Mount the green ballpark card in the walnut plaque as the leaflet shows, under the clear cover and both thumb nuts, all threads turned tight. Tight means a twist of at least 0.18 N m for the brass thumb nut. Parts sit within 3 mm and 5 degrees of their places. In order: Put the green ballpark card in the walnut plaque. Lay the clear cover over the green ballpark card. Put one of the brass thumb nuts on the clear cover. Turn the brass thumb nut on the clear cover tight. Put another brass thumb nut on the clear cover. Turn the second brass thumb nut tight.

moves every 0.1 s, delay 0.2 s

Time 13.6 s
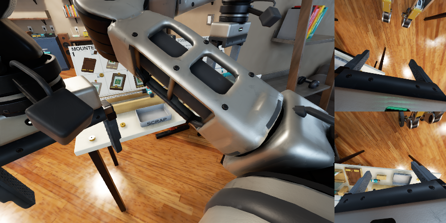C537 R538539348500600500426500432110e482504307 L465550279500600500427500432110e411488232 E457537

hold
B500500498
B500500493
B500500486
B500500478
R501500500 B500500471
B500500465
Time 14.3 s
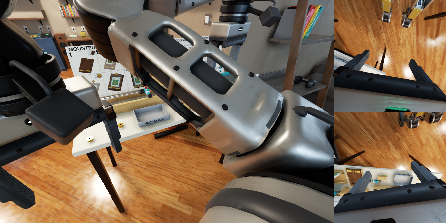C537 R538539348500600500426500432110e482504307 L465550279500600500426500432110e411488232 E457537

B500500458
B500500452
B500500446
R501500500 L501500500 B500500441
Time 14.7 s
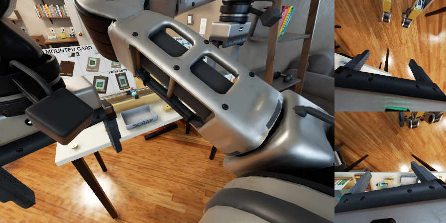C537 R538539348500600500426500432110e482504307 L465550279500600500426500432110e411488232 E457537

B500500436
B500500432
B500500428
B500500424
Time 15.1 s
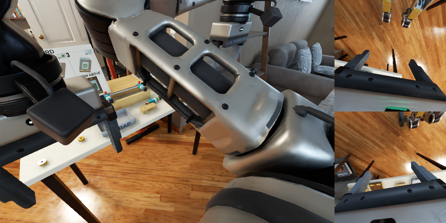C537 R538539348500600500426500432110e482504308 L465550279500600500426500432110e412488232 E457537

B500500422
B500500420
B500500418
L500500501 B500500416
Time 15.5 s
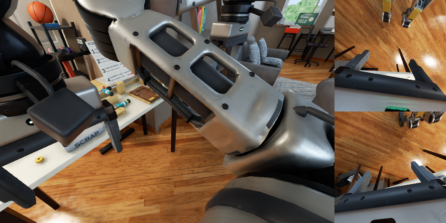C537 R538539348500600500426500432110e482504307 L465550279500600500426500432110e412488232 E457537

B500500416
B500500417
B500500418
L500500499 B500500420
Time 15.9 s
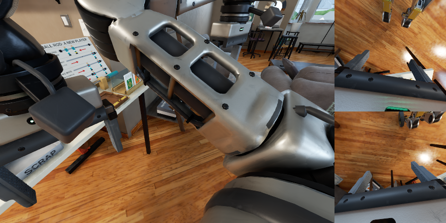C537 R538539348500600500426500432110e482504307 L465550280500600500427500432110e412488232 E457537

B500500422
B500500424
B500500428
B500500432
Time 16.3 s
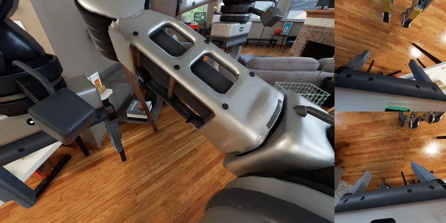C537 R538539348500600500426500432110e482504307 L465550279500600500426500432110e412488232 E457537

B500500436
B500500441
B500500447
B500500452
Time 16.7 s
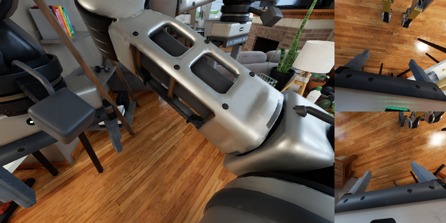C537 R538539348500600500426500432110e482504307 L465550280500600500426500432110e412488232 E457537

B500500458
B500500465
R499500500 B500500472
B500500478
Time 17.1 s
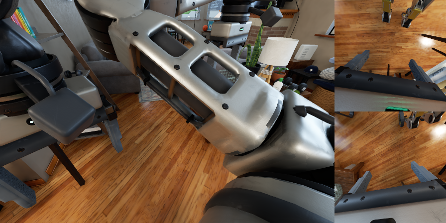C537 R538539348500600500426500432110e482504307 L465550280500600500426500432110e412488232 E457537

B500500485
R499500500 L499500499 B500500493
B502500498
B508500500
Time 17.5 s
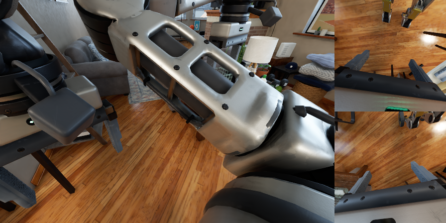C537 R538539348500600500426500432110e482504307 L465550280500600500426500432110e412488232 E457537

B516500500
B524500500
B531500500
B538500500
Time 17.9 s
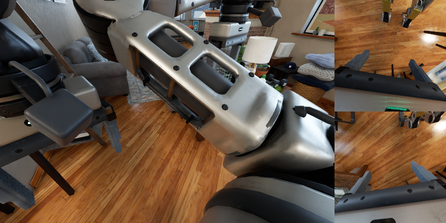C537 R538539348500600500426500432110e481504308 L465550279500600500426500432110e411488232 E457537

B545500500
B551500499
B556500499
L500500501 B560500500
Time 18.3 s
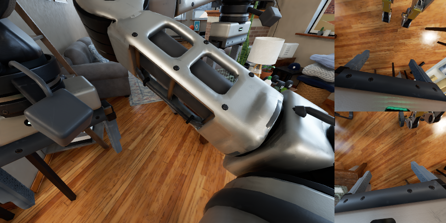C537 R538539348500600500426500432110e481504308 L465550279500600500427500432110e411488232 E457537

B564500500
B567500499
B570500499
B571500500
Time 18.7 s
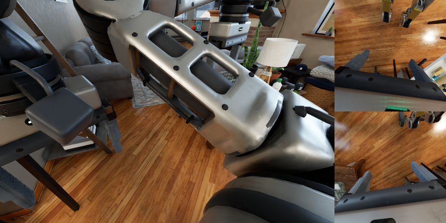C537 R538539348500600500426500432110e481504307 L465550279500600500427500432110e411488232 E457537

B571500500
B570500500
B568500499
B566500499
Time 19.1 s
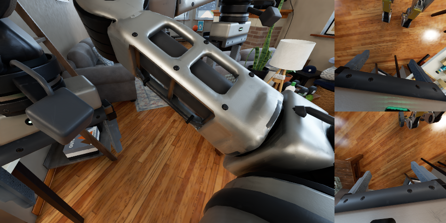C537 R538539348500600500426500432110e482504307 L465550279500600500427500432110e412488232 E457537

B563500500
B559500500
B554500500
B548500499
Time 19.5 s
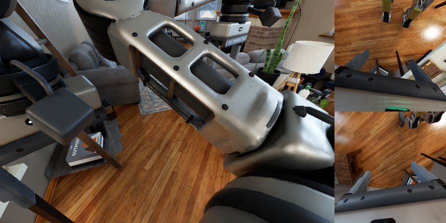C537 R538539348500600500426500432110e482504307 L465550279500600500426500432110e411488232 E457537

B542500499
B536500500
B529500500
B521500500
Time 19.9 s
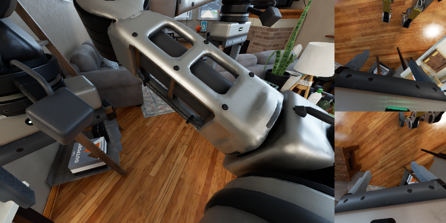C537 R538539348500600500426500432110e482504307 L465550279500600500426500432110e412488232 E457537

B513500500
hold
B501500505
B500500514
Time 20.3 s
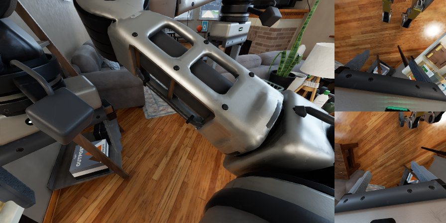C537 R538539348500600500426500432110e482504307 L465550279500600500426500432110e412488231 E457537

B500500525
B500500536
R499500500 L499500499 B501500546
B501500554
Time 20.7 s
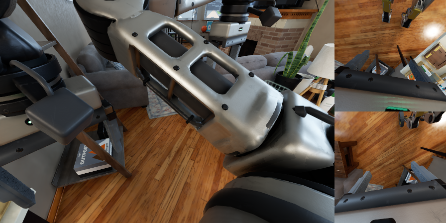C537 R538539348500600500426500432110e482504307 L465550279500600500427500432110e411488232 E457537

B500500562
R499500500 B500500568
B500500573
B500500576
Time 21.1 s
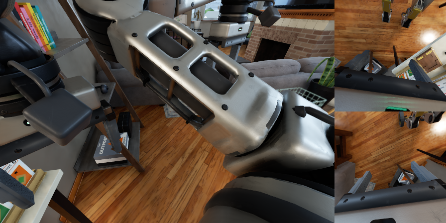C537 R538539348500600500426500432110e482504307 L465550279500600500426500432110e411488231 E457537

B500500578
B500500579
B500500577
B500500574
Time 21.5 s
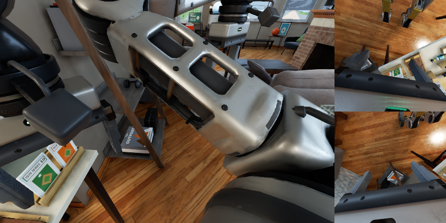C537 R537539348500600500426500432110e481504307 L465550279500600500427500432110e411488231 E457537

B500500570
B500500565
B500500557
B500500549
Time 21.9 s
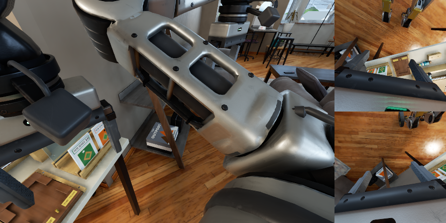C537 R537539348500600500426500432110e481504307 L465550279500600500426500432110e411488231 E457537

R501500500 B500500539
B500500529
R501500500 B500500519
hold
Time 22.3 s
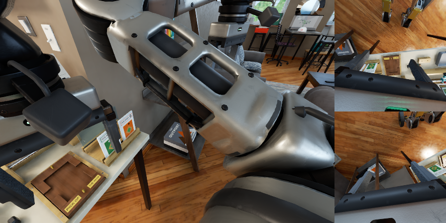C537 R537539348500600500426500432110e481504307 L465550279500600500426500432110e411488232 E457537

R501500500 L501500501
hold
hold
hold
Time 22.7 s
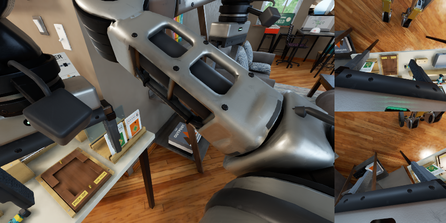C537 R538539348500600500426500432110e482504307 L465550279500600500427500432110e411488232 E457537

E501500
E515502
E543505
E578509
E608512
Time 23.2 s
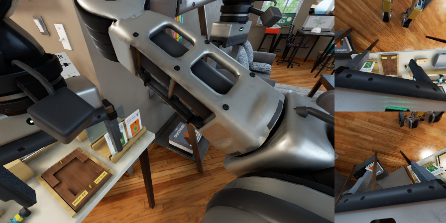C537 R539539348500600500425500433110e483504308 L466550280500600500426500433110e411488233 E458537

E626514
E629514
E616513
E589510
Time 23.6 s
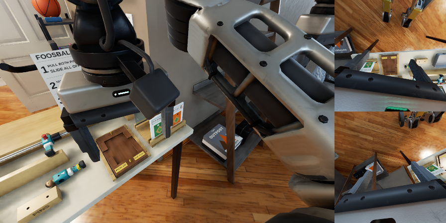C539 R582538323500600500405500468110e514503308 L488549289500600500405500468110e420487267 E481539

E553506
hold
hold
hold
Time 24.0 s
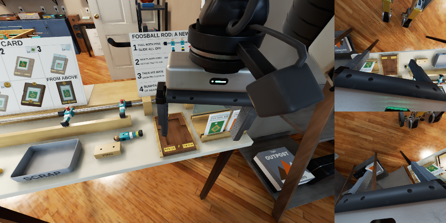C542 R613537280500600500400500510110e545502295 L514548288500600500400500510110e442486297 E506542

hold
hold
hold
R502501497496501500500 L489502506500495500496
R504503493491501501500 L477504513500490500491
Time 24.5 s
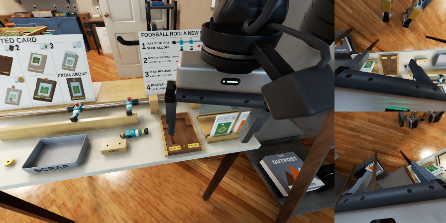C542 R615537277500600500401500513110e547502293 L515548288500600500401500513110e444486298 E507542

R505504492488501501500 L466506519500486500500
R506504491487502501500 L460508523500483500493e458505497
R507503490487502501500 L456509524500482500500e456506494
R507503489487501501500 L455508525500481500496e456509492
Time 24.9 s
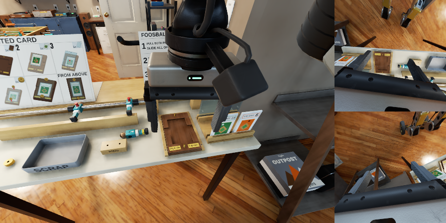C542 R617538274499599486401501515110e549505295 L504550294500600500400500496094e435488299 E507542

R507504490487501501500 L455508525500481501500e458511491
R506504490486502501500 L456508525500481501500e461513489
R506503490486502501500 L457508524500482501500e464513488
R506503491487502501500 L459507523500483500500e468513487
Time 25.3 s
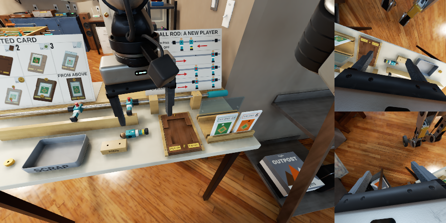C542 R620540269497594467401502517110e553510297 L485554305500600500405500468090e416492296 E507542

R506503492489501501500 L467506519500486500500
R505502493492501501500 L476505513500489501500
R503501496495501501500 L488503507
R501500499498500500500 L496501502
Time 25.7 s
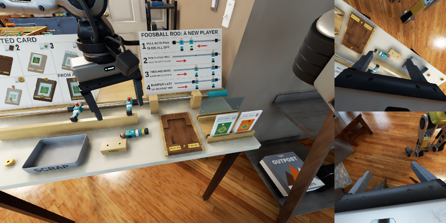C542 R622541265494586450402504518110e557516298 L469557314501600499415500447090e401497290 E508542

R500500500 L500500500501500500500
hold
hold
hold
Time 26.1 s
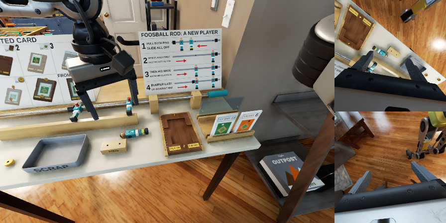C542 R623541265494585448402504518110e558517298 L467558315500600500417500444090e399499289 E507542

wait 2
R500499500500500499500
R501496500500501497500
R503493500500501495500
R504491500500501493500
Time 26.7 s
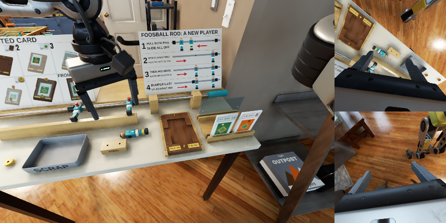C542 R623541265495585448402505519110e557517298 L467558315500600500417500444090e399499289 E507542

R504488500499502491500
R505484500499503488500
R505481500500503486500
R505478499500503484500
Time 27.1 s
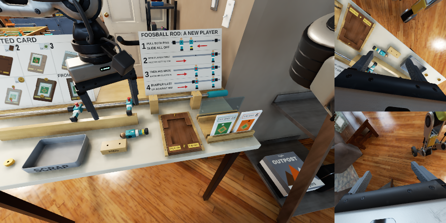C542 R624536265504585447404517521110e556517298 L467558315500600500417500444090e399498289 E507542

R505474499501504482500
R505470500501504480500e489497499
R504466500501504479500
R502461500502504477500
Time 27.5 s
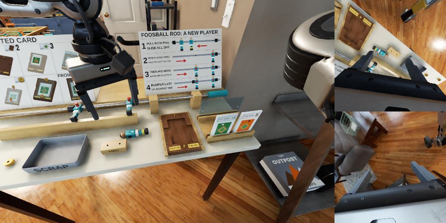C542 R627525264522582447413541527110e553517298 L467558315500600500417500444090e399498289 E507542

R501457499502504474500
R500453497502503473500
R499447494500502472500
R497440490496502471500
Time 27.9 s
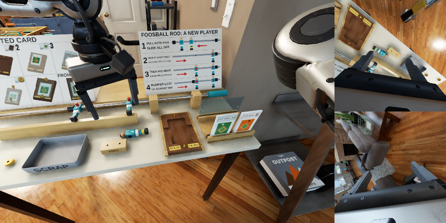C542 R627508264547570447435568533110e548516298 L467557315500600500417500444090e399498289 E507542

R495432487491501470500
R493422484482501470500
R488415484472504472500
R481413489463507476500e520513504
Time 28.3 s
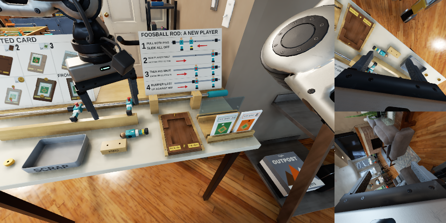C542 R626480259572539442472592527110e545517298 L467557315500600500417500444090e399498289 E507542

R475414498456511481500e526516504
R469418510452516486500e528515502
R465424525448522490500e529516501
R463432540446528494500e533518499
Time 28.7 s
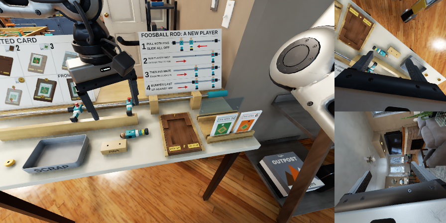C542 R616443256567477429504596472110e553522299 L467558315500600500417500444090e399499289 E507542

R466444553446533497500e531515498
R474458561449536500500e529515496
R482471562454537501500e523511496
R490482559459537502500e519509496
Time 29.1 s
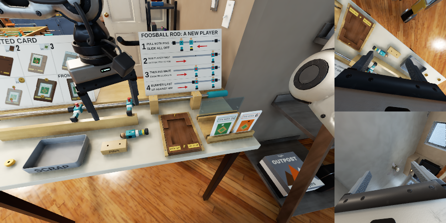C542 R601416275537422449483548414110e565529299 L467558315500600500417500444090e399499289 E507542

R498489553464536502500e517506496
R504495545469535501500
R509498538473533500500
R510500532475531499500
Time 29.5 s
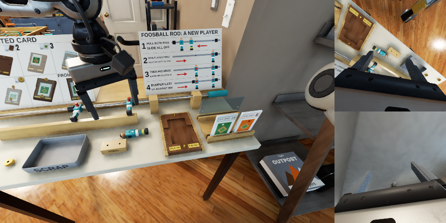C542 R597408299521403486436497423110e573531298 L467557315500600500417500444090e399498289 E508542

R510502526478529498500
R511503523480528496500e505499498
R510504521481527495500e500497500
R507504518482527492500e497496501
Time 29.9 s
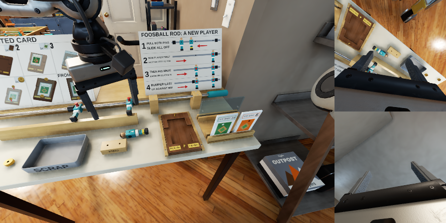C542 R601408312519402512409478465110e576532297 L467557315500600500417500444090e399499289 E507542

R506505517483526491500e497496501
R505505515484525489500e499497500 L500499500
R504507515485524487500e497496501
R502508515486523486500e497496501
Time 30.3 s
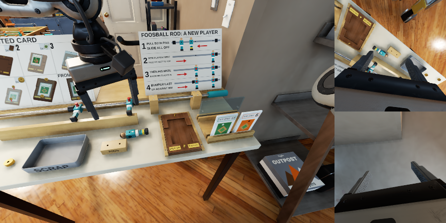C542 R605410320515406531401487508110e575531297 L467558315500600500417500444090e399498289 E507542

R500509514487521485500e497497501
R499510514488519483500e499498500
R497510512490516482500e499497500
R495512513491512481500e495495501
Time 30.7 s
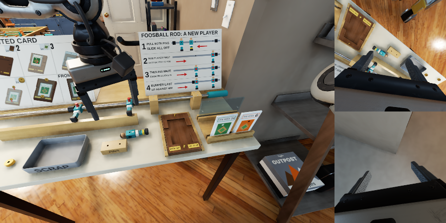C542 R605414327507411546409513540110e575530297 L467558315500600500417500444090e399499289 E507542

R491512512493508481500e495495501
R487514510496503480500e495496501
R483517507500495480500e491493502
R478517500505487481500e489492502
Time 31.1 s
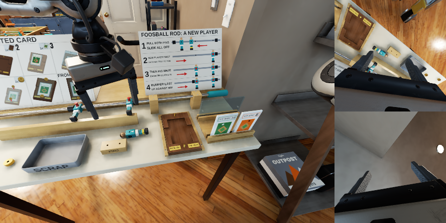C542 R602419332491418556425543550110e573528297 L467557315500600500417500444090e399498289 E507542

R475516491509482484500e488491502
R476514483513478487500e489493501
R479514476517476490500e489493501
R484515471519477493500e488493501
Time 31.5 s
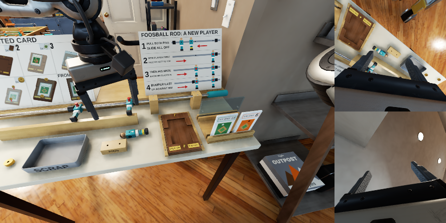C542 R592426330459419542429558540110e569525298 L467558315500600500417500444090e399499289 E507542

R488516469520479495500e488493501
R493517469522481496500e490493500
R497520470523482498500e490493500
R500522472522485500500e489495500
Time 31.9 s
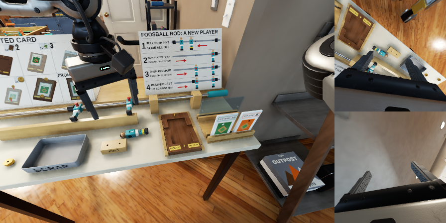C542 R586433318443418501422555532110e563522299 L467557315500600500417500444090e399498289 E507542

R502522475521487501500e492495500
R503522478521489502500e494495500
R504523481520491503500e492495499
R504522484518492504500
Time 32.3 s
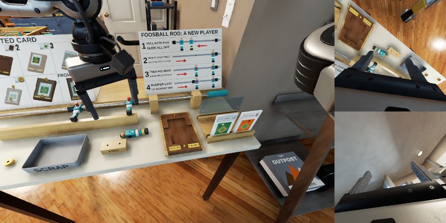C542 R586443306447424462415544530110e559520299 L467557315500600500417500444090e399499289 E507542

R503521487516494504500
R503519491514495504500
R503517493512496504500
R502514494510497504500
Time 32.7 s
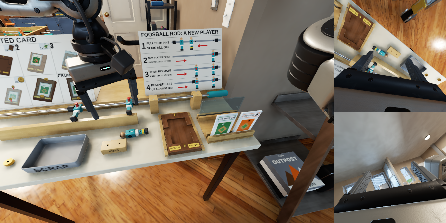C542 R588452299457434438410530531110e556518299 L467557315500600500417500444090e399498289 E507542

R501511496508498503500
R501508498505498502500
R501504499503499502500
R500502499
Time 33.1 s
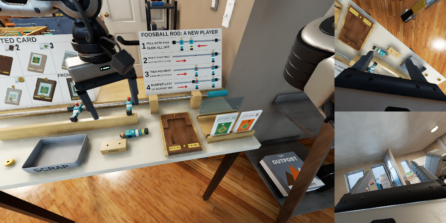C542 R589458297463441428407521530110e555518299 L467557315500600500417500444090e399498289 E507542

R500500499
hold
hold
R500499501495501498500 L494501499500495500497
R500498501490502497500e500513503 L487503498500490500495
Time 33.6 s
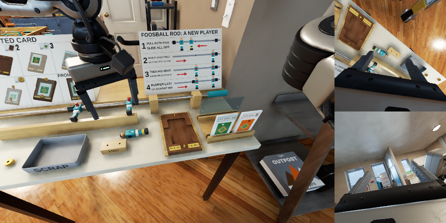C542 R589459297464442427407519530110e554518299 L467557315500600500417500444090e399498289 E507542

R499497502486504496500e501525503 L480505497500486500500
R498496503484505495500e506531503 L477505497500482500497
R498497503483505495500e508532502 L475505497500481500500
R498498504482505495500 L475506496500481500497
